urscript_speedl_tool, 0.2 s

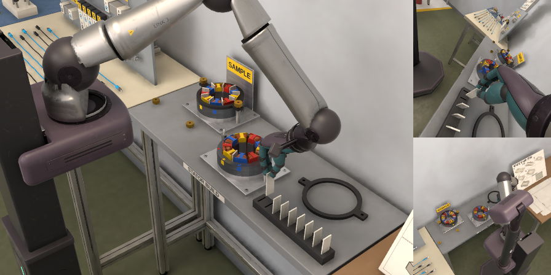R 139 823 997, -4 100 6, -58 -7 81, 0, tips 15 41 124, 24 54 126, 7 54 125, -9 41 58, -21 41 52. Base. Camera 1806, -1 58 81, 100 2 0

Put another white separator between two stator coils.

speedl(in_tool([-0.104, 0.162, -0.078, 0.03, -0.06, 0.69]), a=5)
rq_move(255)
set_thumb([0.000, 0.000, 0.000])
set_index([0.000, 0.000, 0.000])
set_middle([0.000, 0.000, 0.000])
set_ring([-0.005, 0.003, -0.003])
set_little([0.000, 0.000, 0.000])
set_base([0.000, 0.000, 0.00])
